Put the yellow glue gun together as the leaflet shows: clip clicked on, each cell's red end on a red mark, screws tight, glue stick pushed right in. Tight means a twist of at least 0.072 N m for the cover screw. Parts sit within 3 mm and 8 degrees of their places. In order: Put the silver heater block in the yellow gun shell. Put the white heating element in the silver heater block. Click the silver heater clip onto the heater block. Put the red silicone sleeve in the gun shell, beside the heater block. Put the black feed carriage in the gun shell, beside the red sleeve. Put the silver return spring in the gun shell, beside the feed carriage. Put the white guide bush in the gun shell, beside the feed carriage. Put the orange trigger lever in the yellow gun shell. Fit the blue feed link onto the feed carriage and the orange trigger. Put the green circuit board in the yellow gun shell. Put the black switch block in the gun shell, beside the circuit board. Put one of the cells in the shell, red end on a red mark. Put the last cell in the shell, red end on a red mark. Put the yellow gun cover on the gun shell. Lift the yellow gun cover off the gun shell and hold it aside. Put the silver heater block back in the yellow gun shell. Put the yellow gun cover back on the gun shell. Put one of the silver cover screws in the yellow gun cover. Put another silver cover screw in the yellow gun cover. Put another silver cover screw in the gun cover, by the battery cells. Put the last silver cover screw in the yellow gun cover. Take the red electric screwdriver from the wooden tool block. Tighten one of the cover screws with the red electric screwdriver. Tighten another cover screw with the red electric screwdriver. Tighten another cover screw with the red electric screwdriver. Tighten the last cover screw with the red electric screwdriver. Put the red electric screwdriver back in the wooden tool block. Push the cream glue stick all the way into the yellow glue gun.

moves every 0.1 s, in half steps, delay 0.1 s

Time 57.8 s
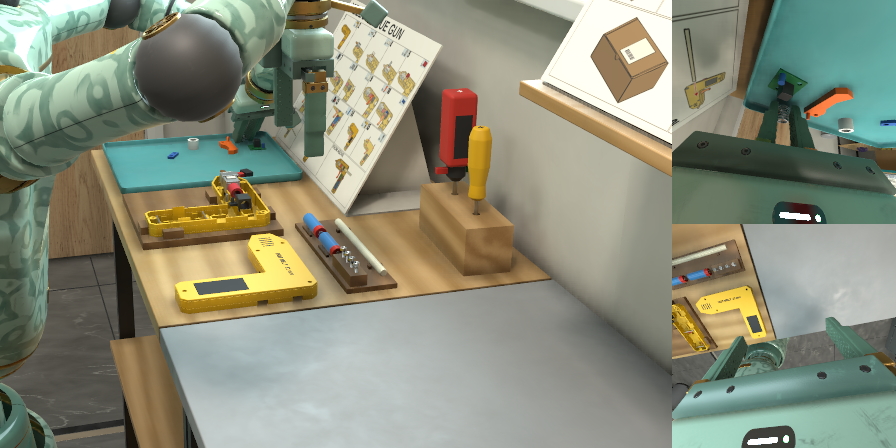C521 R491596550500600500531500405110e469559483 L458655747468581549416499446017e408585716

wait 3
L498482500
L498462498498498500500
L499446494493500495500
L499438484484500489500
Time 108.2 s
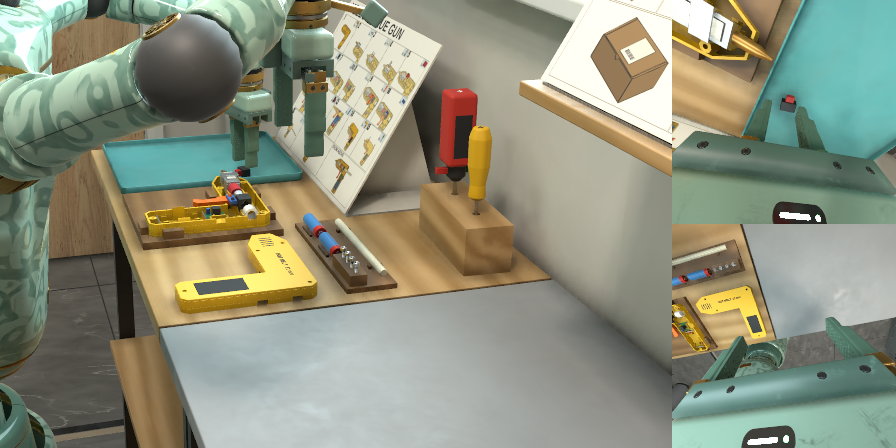C521 R491596550500600500531500405110e469559483 L463651697500600501446499584034e397582720

L496512510500504500500
L497512508
L497510504
L498508500
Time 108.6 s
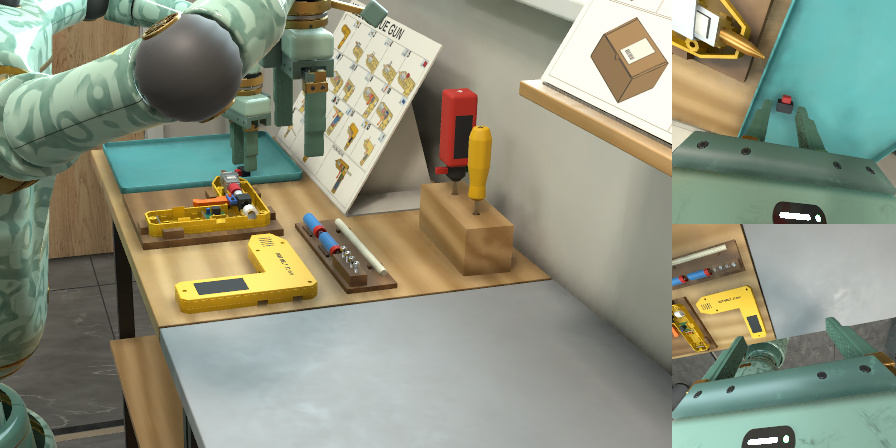C521 R491596550500600500531500405110e469559483 L463653698500600501448499585034e396583720

L500506500
hold
L498500498
L498500498500500500485
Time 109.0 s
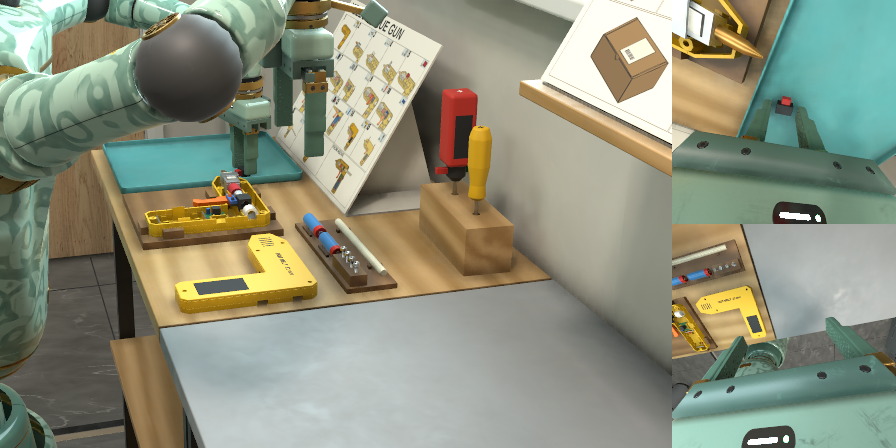C521 R491596550500600500531500405110e469559483 L463655698500600501448499585034e397583720

hold
hold
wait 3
L500480500
L498460500
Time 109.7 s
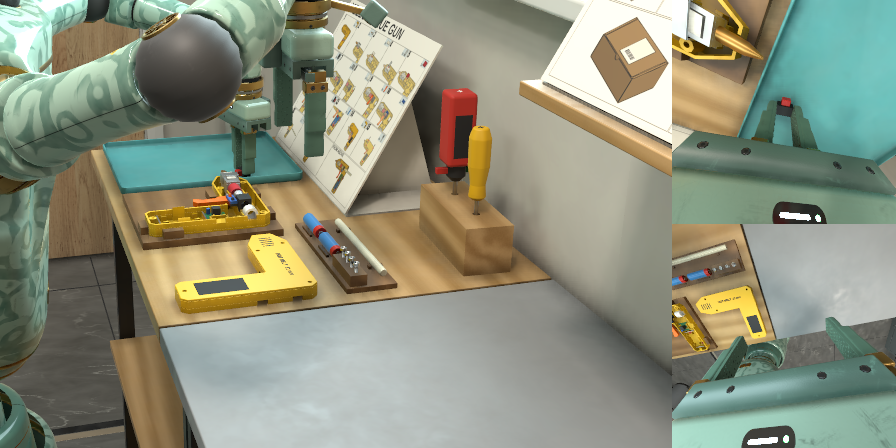C521 R491596550500600500531500405110e469559483 L463655698499600501448499585021e397583720

L497448495500490500500
L498442488500480500500
L497446459500468500500e507474495
L495456428500456500500e520476491
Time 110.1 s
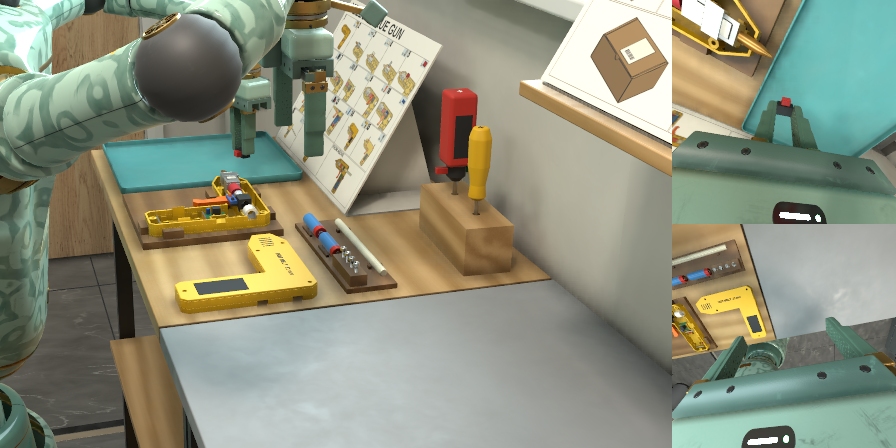C521 R491596550500600500531500405110e469559483 L463644697500600501441499581021e396580720

L493474406500448500500
L491490391500444500500
L490498385498442500500
L490500385498442500500
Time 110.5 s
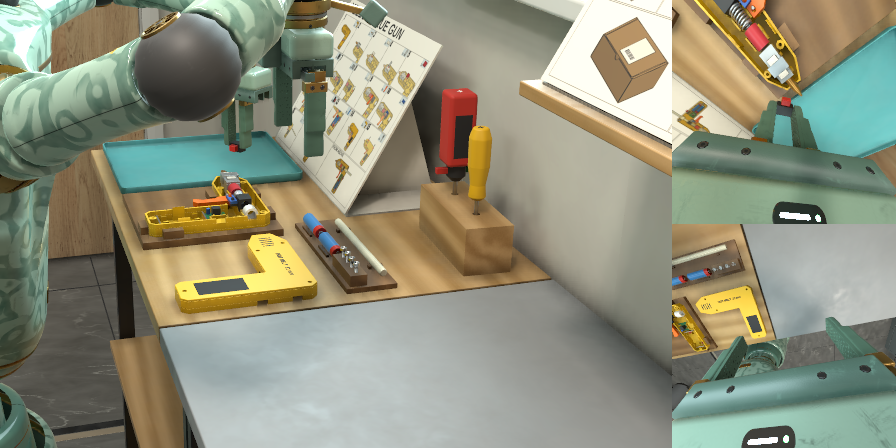C521 R491596550500600500531500405110e469559483 L462638677500600502415499553021e403576717

L491500383498442500500
L492500385498444500500
L492502389498446500500
L490506397498450500500
